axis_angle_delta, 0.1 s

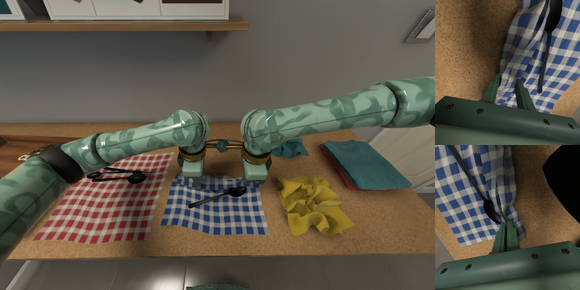R 434 -91 864, 2 2 -100, 100 -1 2, 2. L 450 63 850, 0 0 -100, -100 1 0, 32. Base. Head 0 46. Camera 195 0 1265, 70 0 -72, 0 -100 0

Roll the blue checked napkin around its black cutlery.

right position: 0.2 0.0 0.0; rotation: -0.03 1.00 0.08 0.9; gripper: 0.3
left position: 0.1 0.0 -0.2; rotation: -0.14 -0.97 0.22 0.1
base: 0.0 0.0 0.0
